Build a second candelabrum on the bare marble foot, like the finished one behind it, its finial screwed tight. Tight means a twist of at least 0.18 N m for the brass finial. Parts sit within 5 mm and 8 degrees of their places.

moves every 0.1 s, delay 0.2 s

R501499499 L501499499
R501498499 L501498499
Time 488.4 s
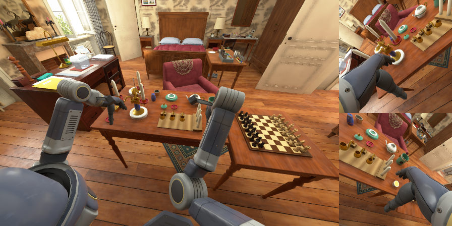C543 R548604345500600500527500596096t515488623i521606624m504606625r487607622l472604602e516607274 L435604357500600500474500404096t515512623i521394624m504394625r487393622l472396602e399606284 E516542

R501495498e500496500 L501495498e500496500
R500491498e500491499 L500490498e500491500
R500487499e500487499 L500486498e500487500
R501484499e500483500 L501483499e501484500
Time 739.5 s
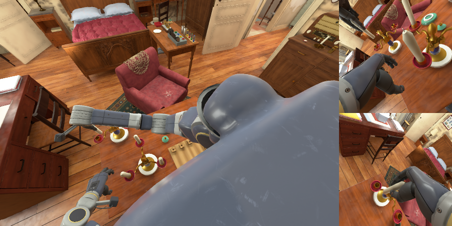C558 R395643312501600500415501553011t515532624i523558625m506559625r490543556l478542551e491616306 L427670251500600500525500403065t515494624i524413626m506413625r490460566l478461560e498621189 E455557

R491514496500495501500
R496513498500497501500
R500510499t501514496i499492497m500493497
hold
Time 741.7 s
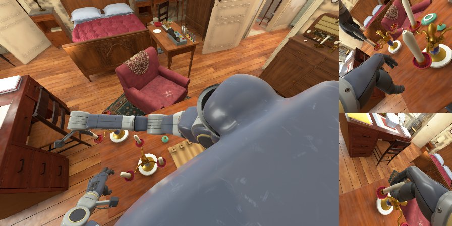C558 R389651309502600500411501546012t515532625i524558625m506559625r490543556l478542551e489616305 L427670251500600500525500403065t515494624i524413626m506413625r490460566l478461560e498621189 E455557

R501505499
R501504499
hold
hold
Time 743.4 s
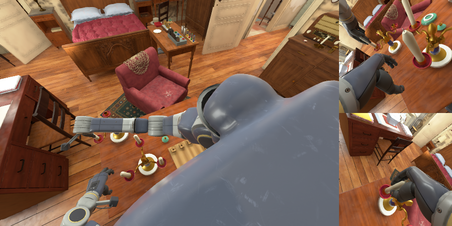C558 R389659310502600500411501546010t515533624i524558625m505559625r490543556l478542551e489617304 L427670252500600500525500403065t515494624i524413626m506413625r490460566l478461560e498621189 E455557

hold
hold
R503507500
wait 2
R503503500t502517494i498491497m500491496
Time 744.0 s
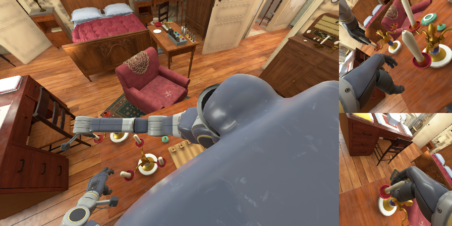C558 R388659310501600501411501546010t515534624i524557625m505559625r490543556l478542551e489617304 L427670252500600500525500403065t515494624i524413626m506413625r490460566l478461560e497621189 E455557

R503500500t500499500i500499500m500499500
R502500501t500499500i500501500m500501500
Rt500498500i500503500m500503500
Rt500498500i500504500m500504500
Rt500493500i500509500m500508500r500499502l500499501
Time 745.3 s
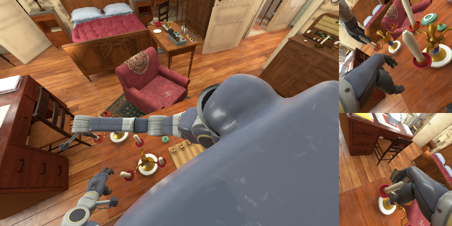C558 R389656309502600500411502546033t515522624i524571625m506571625r490540563l478539557e489616304 L427670251500600500525500403065t515494624i524413626m506413625r490460566l478461560e498621189 E455557

R501465500r500500502e493491507
R507470503500502501500r500500502l500500502
R517480508500505501500l500500501
R527489513500507500500
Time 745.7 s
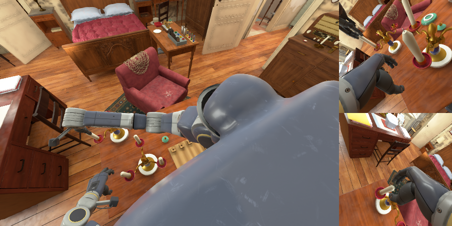C558 R390641310500600500411500546034t515522624i524571625m506571625r490540565l479539559e488613307 L427670251500600500525500403065t515494624i524413626m506413625r490460566l478461560e498621189 E455557

R536496517500508500500
R542500518500509500500
R547502519500511500500
R549504518500511499500
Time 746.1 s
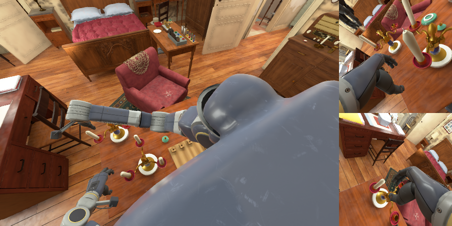C558 R402637316500600500417499556034t515522624i524571625m506571625r490540566l479539560e498620308 L427670251500600500525500403065t515494624i524413626m506413625r490460566l478461560e498621189 E455557

R549505516500511499500
R549506515500511499500
R550507513500511499500
R550508512500511500500
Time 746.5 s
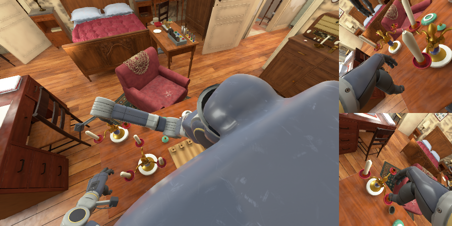C558 R423639324500600500428500569034t515522624i524571625m506571625r490540566l479539560e512628302 L427670251500600500525500403065t515494624i524413626m506413625r490460566l478461560e498621189 E455557

R550508511500511500500
R550508509500511499500
R550509508500511499500
R550509507500511499500
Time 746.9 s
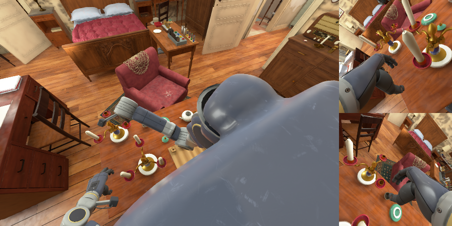C558 R445642329499600500441500581034t515522624i524571625m506571625r490540566l479539560e526634288 L427670251500600500525500403065t515494624i524413626m506413625r490460566l478461560e498621189 E455557

R550509505500511499500
R551510504500511499500
R551510503501511500500
R551509501501511500500
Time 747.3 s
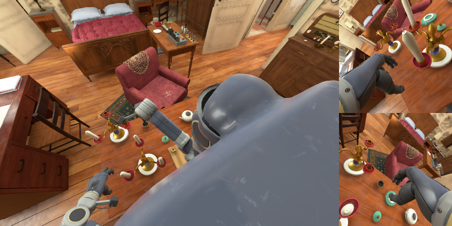C558 R468646333500600499455500590034t515522624i524571625m506571625r490540566l479539560e536634269 L427670252500600500525500403065t515494624i524413626m506413625r490460566l478461560e498621189 E455557

R550510500500511499500e505486452
R550511499500511499500e501483455
R550511498500512500500
R550510496500511500500e504482465
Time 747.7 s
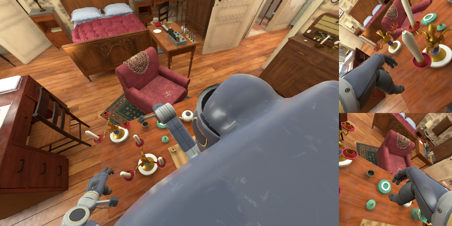C558 R490651334500600500471500596034t515522624i524571625m506571625r490540566l479539560e539628247 L427670252500600500525500403065t515494624i524413626m506413625r490460566l478461560e497621189 E455557

R550511495500511500500e513482472
R550511495500511500500e521482479
R550512494498511500500e524483484
R550512493497511501500e521483486
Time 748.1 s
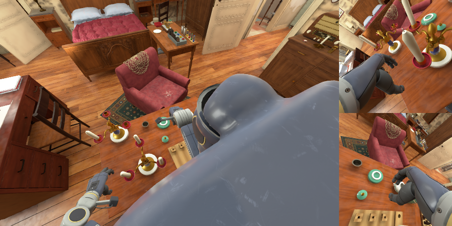C558 R513656332499600500488500599034t515522624i524571625m506571625r490540566l479539560e544620234 L427670252500600500525500403065t515494624i524413626m506413625r490460566l478461560e498621189 E455557

R550512492497512501500e517483486
R550512490497512501500e514483486
R549513488497511501500e513483488
R548513487497511501500e510485489
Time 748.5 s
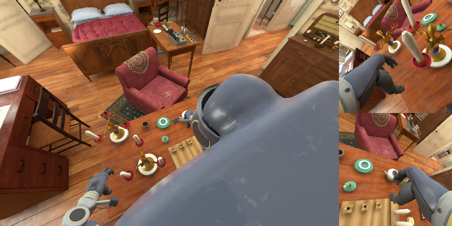C558 R534661329497600496506505600034t515522624i524571625m506571625r490540566l479539560e552613228 L427670252500600500525500403065t515494624i524413626m506413625r490460566l478461560e497621189 E455557

R548513486497511500500e506487491
R547515485497511500500e509486493
R546516484496511500500e508489494
R543515484496510500500e500496496
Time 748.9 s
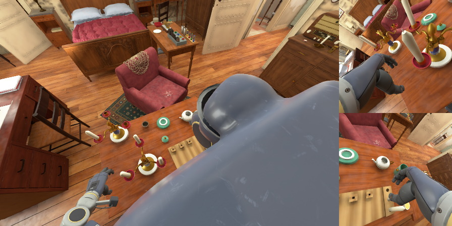C558 R556667323494599491522510597034t515522624i524571625m506571625r490540566l479539560e557606224 L427670252500600500525500403065t515494624i524413626m506413625r490460566l478461560e497621189 E455557

R537515484497509501500e497499498
R529515486497508501500e500499500
R521514489496506500500
R514513493496504500500
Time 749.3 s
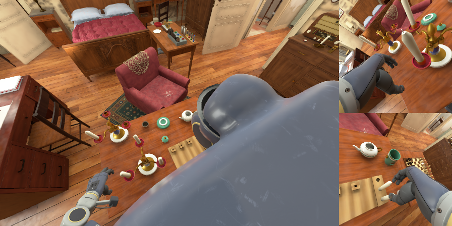C558 R574674316491599487536515592034t515522624i524571625m506571625r490540566l479539560e557604223 L427670252500600500525500403065t515494624i524413626m506413625r490460566l478461560e497621189 E455557

R507513497497503501500
R502509499498502501500
hold
R499500500
